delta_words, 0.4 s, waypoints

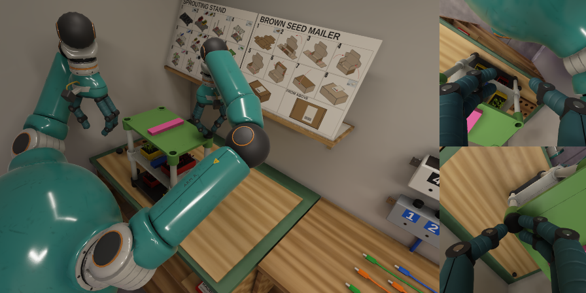R 1 428 719, 0 100 0, -96 0 -27, 14, tips 0 -15 145, 12 16 146, -12 15 146. L -294 375 603, -1 100 1, -97 -1 23, 43, tips 0 31 145, 12 -29 147, -12 -30 147. Base. Camera 768, 5 57 82, 100 -8 0

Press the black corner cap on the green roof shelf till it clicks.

R down 2 tipaway 0 open 20t500489501i500509501m500509501 L right 0 close 1t500500500i500500500m500500500 B500500500
